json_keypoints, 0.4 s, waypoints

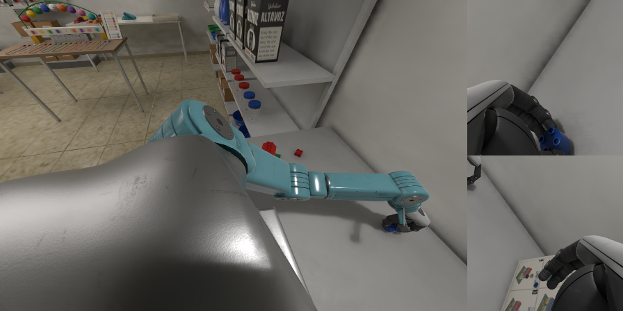R 469 -300 237, 0 0 -100, 96 29 0, 51, tips 15 14 124, 21 80 125, 4 79 125. L 646 130 35, 0 0 -100, -93 37 0, 23, tips 15 -28 124, 24 -67 125, 6 -66 125. Base. Head 78 49. Camera 91 76 583, 14 65 -75, 98 -21 0
{"right": {"points": [469.3, -300.3, 357.0, 435.6, -310.6, 237.0, 503.2, -290.2, 237.0], "thumb": [14.7, 13.8, 124.5], "index": [20.9, 79.7, 125.3], "middle": [4.2, 79.1, 125.3]}, "left": {"points": [646.1, 129.2, 155.3, 626.0, 137.7, 35.4, 666.3, 121.8, 35.3], "thumb": [15.4, -28.2, 123.7], "index": [23.6, -66.7, 125.1], "middle": [6.3, -66.5, 124.8]}, "base": [0.0, 0.0, 0.000], "head": [1.360, 0.849]}

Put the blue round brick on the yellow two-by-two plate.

{"right": {"points": [469.3, -300.3, 357.0, 435.3, -310.7, 237.0, 503.4, -290.1, 237.1], "thumb": [14.6, 13.0, 124.0], "index": [20.9, 80.2, 125.4], "middle": [4.2, 79.3, 125.3]}, "left": {"points": [625.0, 149.1, 230.0, 611.7, 154.4, 109.9, 639.1, 143.7, 110.0], "thumb": [17.4, -53.1, 114.7], "index": [21.7, -53.5, 121.2], "middle": [6.2, -53.4, 119.9]}, "base": [0.1, 0.4, 0.000]}
